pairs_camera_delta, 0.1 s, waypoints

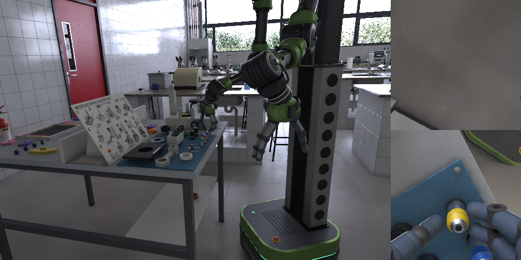R 73 -6 1470, 8 97 24, 76 10 -64, 23, tips 0 -20 145, 12 19 147, -12 20 147. L 240 58 734, 4 96 27, 97 -11 23, 126, tips 0 75 145, 12 -74 147, -12 -74 147. Base. Camera 438, -4 -96 -27

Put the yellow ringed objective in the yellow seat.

R: position x=+0 y=+7 z=+2 rotation rx=-0.5 ry=+0.0 rz=-0.2 grip=-5 thumb thumb_x=+0 thumb_y=+3 thumb_z=+0 index index_x=+0 index_y=-3 index_z=+0 middle middle_x=+0 middle_y=-3 middle_z=+0 | L: position x=+0 y=+0 z=+0 rotation rx=-0.1 ry=+0.0 rz=+0.0 | base forward=+0 left=+0 turn_left=+0.0
